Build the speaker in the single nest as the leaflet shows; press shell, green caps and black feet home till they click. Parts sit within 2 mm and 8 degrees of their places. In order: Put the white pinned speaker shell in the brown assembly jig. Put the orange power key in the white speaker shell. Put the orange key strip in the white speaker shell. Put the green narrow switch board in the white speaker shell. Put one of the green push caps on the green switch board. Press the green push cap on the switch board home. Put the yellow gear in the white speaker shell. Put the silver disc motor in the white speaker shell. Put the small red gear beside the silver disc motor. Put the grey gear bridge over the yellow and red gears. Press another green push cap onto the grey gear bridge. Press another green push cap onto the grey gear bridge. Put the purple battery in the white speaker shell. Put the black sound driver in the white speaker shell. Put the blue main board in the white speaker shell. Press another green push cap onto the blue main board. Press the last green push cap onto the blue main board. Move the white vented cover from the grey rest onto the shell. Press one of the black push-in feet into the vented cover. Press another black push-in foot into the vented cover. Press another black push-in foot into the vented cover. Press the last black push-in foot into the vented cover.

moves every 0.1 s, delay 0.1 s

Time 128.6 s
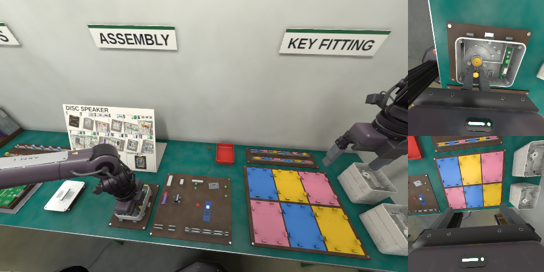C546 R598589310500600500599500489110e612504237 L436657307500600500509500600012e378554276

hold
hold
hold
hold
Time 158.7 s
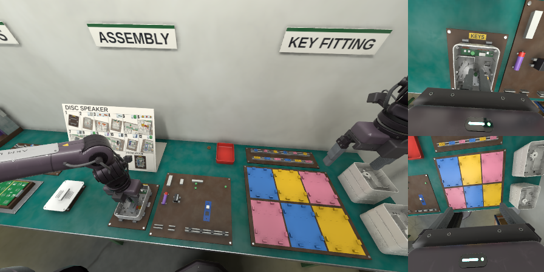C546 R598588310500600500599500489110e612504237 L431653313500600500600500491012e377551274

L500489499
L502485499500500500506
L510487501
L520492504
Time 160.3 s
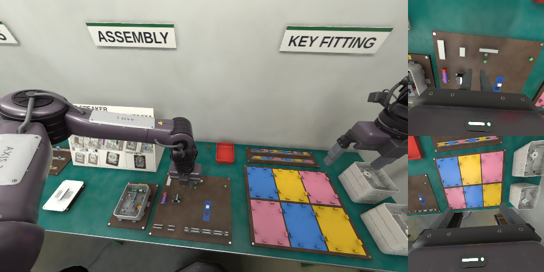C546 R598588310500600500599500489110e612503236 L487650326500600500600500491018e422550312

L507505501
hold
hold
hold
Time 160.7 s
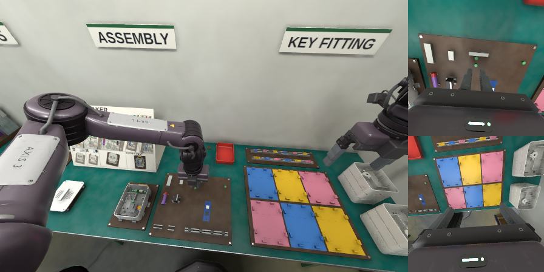C546 R598588310500600500599500489110e612504236 L490652327500600500600500491018e425551313

hold
hold
L498499499
hold
hold
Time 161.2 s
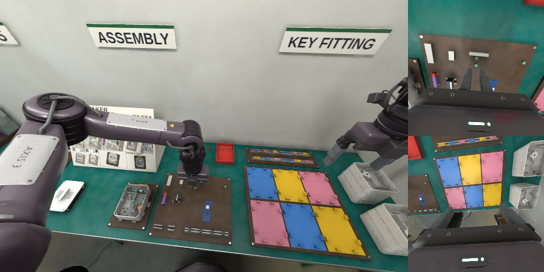C546 R598588310500600500599500489110e612504236 L490652327500600500600500491018e424551313

hold
L499509500
L499518500
L499519499
L499515499
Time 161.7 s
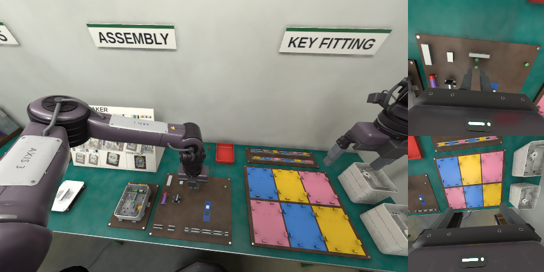C546 R598588310500600500599500489110e612504236 L490656328500600500600500490018e425553313

L499509499
L499504499
hold
L499500499
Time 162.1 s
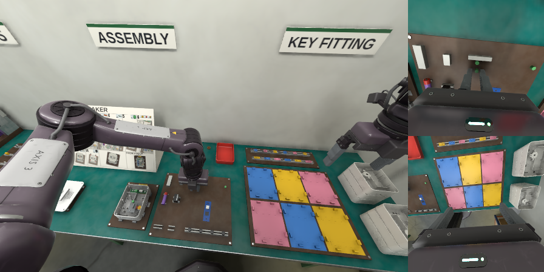C546 R598588310500600500599500489110e612504236 L490660328500600500600500491018e426556313

L499500499500500500482
hold
hold
hold
hold
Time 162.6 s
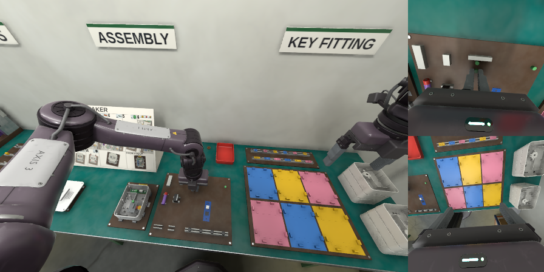C546 R598588310500600500599500489110e612504236 L490661328500600500600500491008e426556313

hold
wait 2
L499493499
L498486499
L490477495
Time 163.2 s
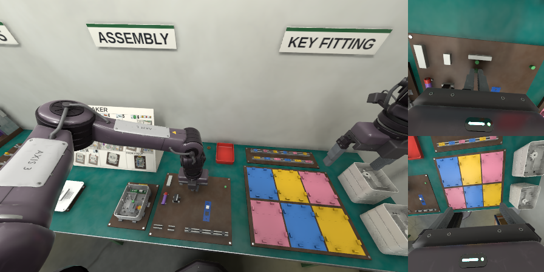C546 R598588310500600500599500489110e612504236 L490658328500600501600500491008e425555313

L478471490
L466475486
L457485482e459487482
L451494479
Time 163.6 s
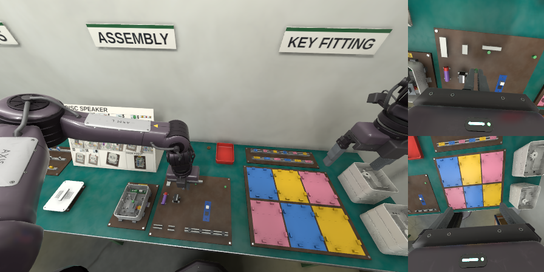C546 R598588310500600500599500489110e612504236 L476648322501600501600499491008e410548307

L449498478
L448500478
L448500478
L448500478
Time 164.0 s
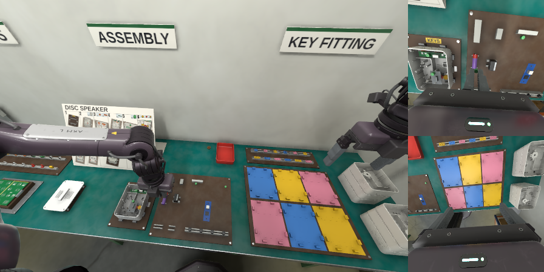C546 R598588310500600500599500489110e612504236 L457647314501600500600499491008e395548297

L449500478
L454500480
L461500483
L471502487
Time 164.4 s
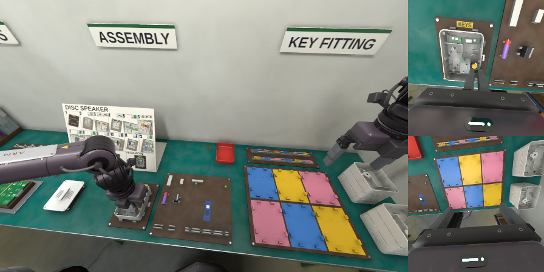C546 R598588310500600500599500489110e612504237 L436647305501600500600499491008e378551275

L482505491
L491504495
hold
hold
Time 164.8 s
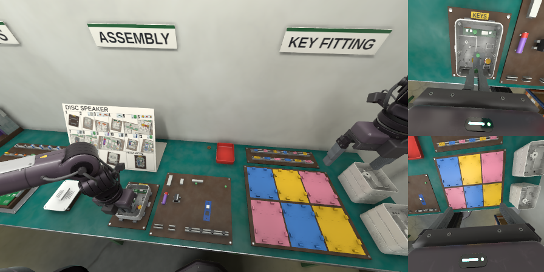C546 R598588310500600500599500489110e612504237 L429649302500600500600500490008e373553263

hold
hold
hold
L501499500
hold
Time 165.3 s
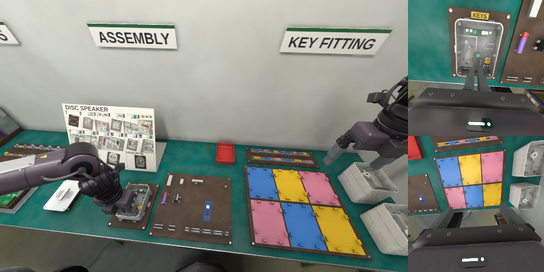C546 R598588310500600500599500489110e612504237 L429649302500600500600500491008e373553263

hold
hold
L500502499
L500505498
L501505498
